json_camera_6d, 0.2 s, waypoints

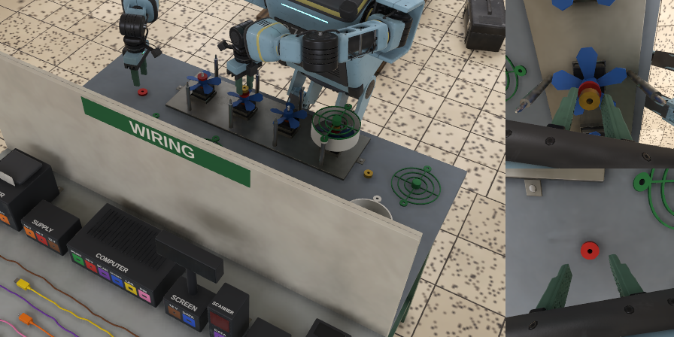R -384 -313 2174, -1 68 73, -26 70 -66, 54. L -27 -263 2072, -1 69 73, 73 -49 47, 34. Base. Camera 1445, 1 -69 -73
{"right": {"position": [-0.384, -0.313, 2.174], "rotation": [0.966, 0.197, -0.170, -0.260, 0.702, -0.664], "gripper": 0.054}, "left": {"position": [-0.027, -0.263, 2.072], "rotation": [-0.681, -0.537, 0.498, 0.732, -0.491, 0.472], "gripper": 0.034}, "base": [0.000, 0.000, 0.000]}

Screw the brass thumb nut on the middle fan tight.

{"right": {"position": [-0.384, -0.312, 2.175], "rotation": [0.966, 0.197, -0.170, -0.260, 0.702, -0.663], "gripper": 0.054}, "left": {"position": [-0.027, -0.262, 2.072], "rotation": [-0.941, -0.252, 0.226, 0.338, -0.683, 0.647], "gripper": 0.034}, "base": [0.000, 0.000, 0.000]}
